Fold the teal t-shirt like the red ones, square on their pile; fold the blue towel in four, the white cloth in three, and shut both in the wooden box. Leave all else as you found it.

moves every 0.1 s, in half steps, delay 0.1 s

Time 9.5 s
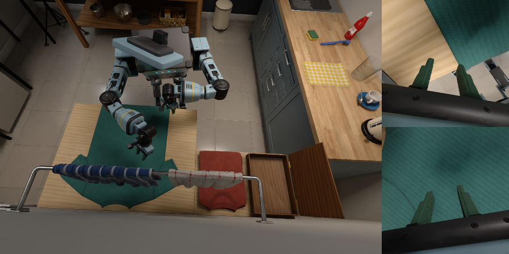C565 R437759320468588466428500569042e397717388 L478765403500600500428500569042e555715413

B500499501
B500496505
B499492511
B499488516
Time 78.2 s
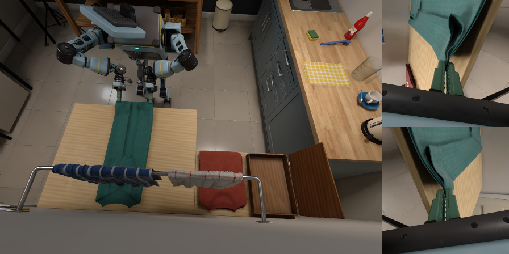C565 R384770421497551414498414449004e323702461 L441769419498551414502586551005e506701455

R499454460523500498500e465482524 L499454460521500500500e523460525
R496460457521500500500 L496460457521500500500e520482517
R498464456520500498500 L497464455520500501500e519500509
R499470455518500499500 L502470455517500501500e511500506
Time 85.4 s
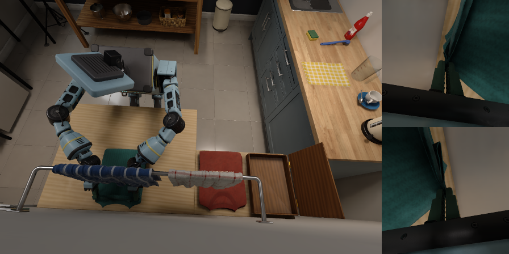C565 R379774264497571430497430429004e334715361 L435773262497570429503571570005e489715355

hold
hold
hold
hold
hold
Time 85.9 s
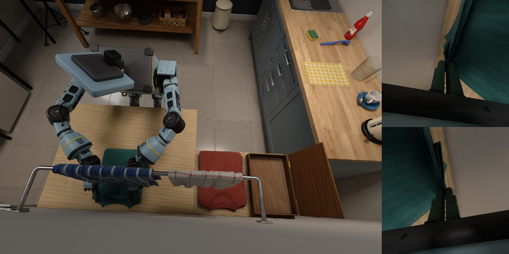C565 R379774264497571430497429429004e334715361 L435773262497570429503571570005e489715355

R500498497500500500510 L499498496500500500507
R499494493499500501518 L499496490501500499517
R500492492 L499494490
R500492492500500500506 L500492492501498501504
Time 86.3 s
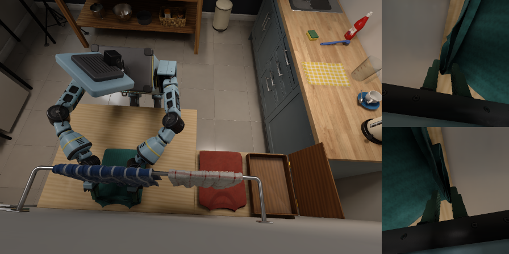C565 R379773263497571429497429429020e335715361 L435772261497571429503571571022e488715355

R500494494 L500492494
R499496493 L499494493500500500500
R499498490 L499498490
R499500484 L499502484
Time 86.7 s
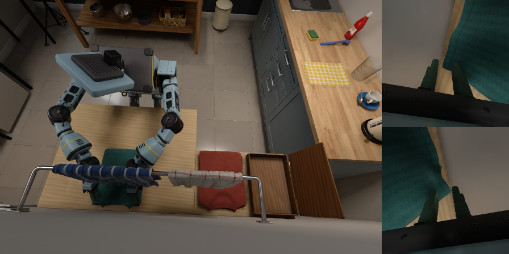C565 R379772262497571429497429429026e336715361 L435770259497571430503570571026e486715355

R501502480 L501504480
R501502480 L500502479
R498500480 L501500480
R499496484 L499496484
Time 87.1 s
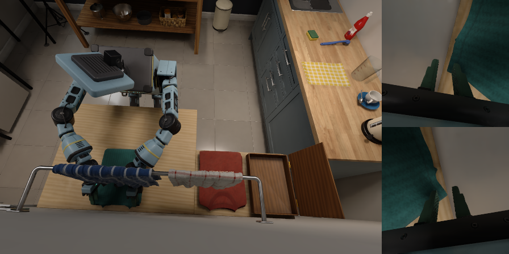C565 R379772258497571429497429429026e339717360 L435771256497571430503570571026e483717354

R501492489497500500500 L499492490497500500500
R499488493 L500488494
R500490497497500500500 L500490497497500500500
hold
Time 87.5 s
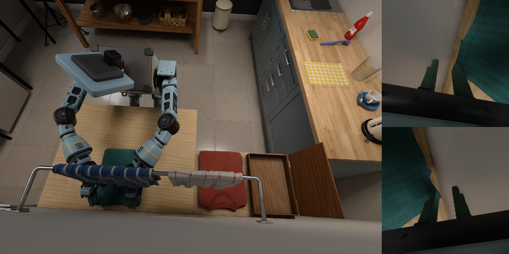C565 R378770255497570428497428430026e341718360 L435769253498570429503571570026e481718354

hold
hold
hold
hold
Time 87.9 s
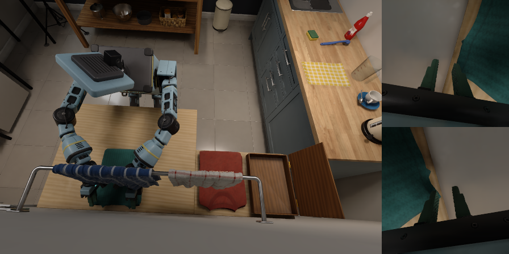C565 R378770255497569428497428431026e341718360 L435769253498570428503572570026e481718354

hold
R501494516497498500500 L499494517497500500500
R501488534e463466510 L498488534496500501500e536470507
R499486547496500501500 L499486547496500501500e543464509
R502490555 L500490554496500501500e542470511
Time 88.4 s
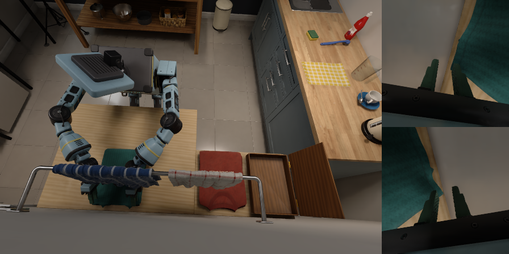C565 R379768260498568427498427432026e337715361 L435767258497568427502573568026e485715355

R503494560 L500496559e540472512
R502500565503500500500 L500498565503500500500
R505500571 L499498571
R506498575504500499503 L499496576504500499500
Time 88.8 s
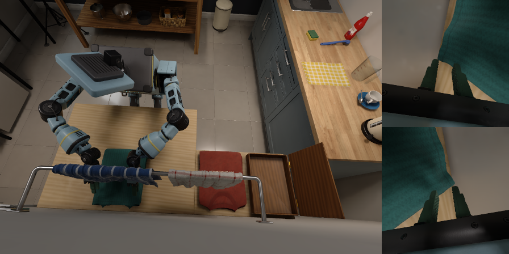C565 R379767274497568427498427432026e329708364 L435766271497568427502574568026e494709357

R506498578507500499500 L499498579507500499500
R506498581510500499508 L497496581510500499508e526478514
R507492582518500499500 L497492583517500501500e522472515
R509486584524500500506 L497486583524500500514e519464518
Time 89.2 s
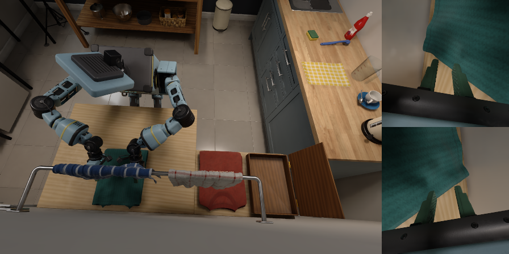C565 R381767291498572430498430428034e321703367 L435766289498572430503570572033e501704361

R508480587527500500500e485464519 L499482585528500499500
R507482585530500500504e489466518 L497482586528500499504
R506488581530500500500e491476514 L497488583530502500500
R509498578530500500500e492486510 L498496578530502500500
